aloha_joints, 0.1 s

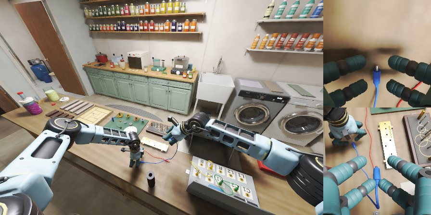R joints 80 17 -90 84 -93 50 -103, 516 109 252, 15 57 -81, 98 -22 3, 27, tips 19 -22 131, 19 22 131, -19 9 128, -19 -9 128. L joints 78 48 -122 86 -98 49 55, 447 293 17, 0 0 -100, 98 20 0, 24, tips 19 20 109, 19 -20 109, -19 -20 109, -19 20 109. Torso joints 873. Base. Camera 138 28 729, 77 25 -59, 30 -95 0
[1.357, 0.844, -2.135, 1.508, -1.708, 0.850, 0.956, 0.21, 0.019, 0.020, 0.109, 0.019, -0.020, 0.109, -0.019, -0.020, 0.109, -0.019, 0.020, 0.109, 1.404, 0.291, -1.576, 1.463, -1.624, 0.872, -1.791, 0.24, 0.019, -0.022, 0.131, 0.019, 0.022, 0.131, -0.019, 0.009, 0.128, -0.019, -0.009, 0.128, 0.873, 0.000, 0.000, 0.000]

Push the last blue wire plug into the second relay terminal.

[1.306, 0.808, -2.133, 1.446, -1.710, 0.812, 0.951, 0.21, 0.019, 0.020, 0.109, 0.019, -0.020, 0.109, -0.019, -0.020, 0.109, -0.019, 0.020, 0.109, 1.405, 0.291, -1.576, 1.465, -1.624, 0.872, -1.791, 0.24, 0.019, -0.022, 0.131, 0.019, 0.022, 0.131, -0.019, 0.002, 0.124, -0.019, -0.002, 0.124, 0.873, 0.000, 0.000, 0.000]
